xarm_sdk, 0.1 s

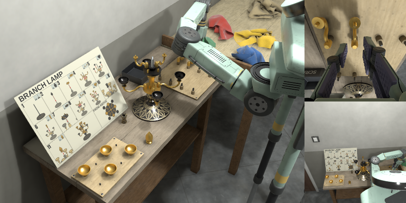R 540 -452 78, 9 24 -97, -93 36 1, 29. Base. Camera 404 1016 981, 17 -75 -64, -97 -24 2
arm.set_servo_cartesian([539.7, -451.7, 78.0, 179.6, 14.8, -111.2])
arm.set_gripper_position(205)
base.move(0.0, 0.0, 0.0)

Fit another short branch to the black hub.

arm.set_servo_cartesian([542.4, -445.9, 60.0, 180.3, 14.7, -111.5])
base.move(0.0, 0.1, 0.0)
